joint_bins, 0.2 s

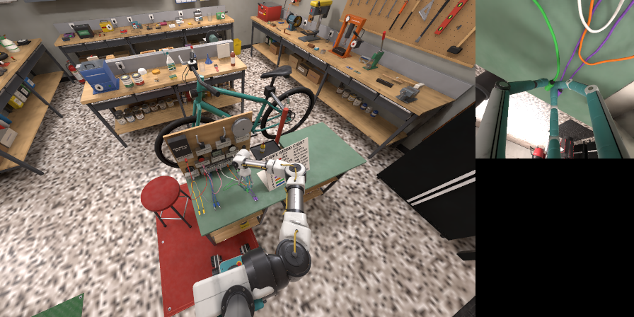R joints 79 39 -103 84 99 -88 126, 494 -251 68, -39 -3 -92, 14 -99 -3, 6, tips 0 -20 198, 4 1 199, -4 1 200. Torso joints 486. Base. Camera 14 -30 1165, 57 -17 -81, -30 -95 -1

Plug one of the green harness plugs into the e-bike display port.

142 145 132 172 119 132 97 30 128 131 127 125 126 126 131 126 126 128 128 128 128
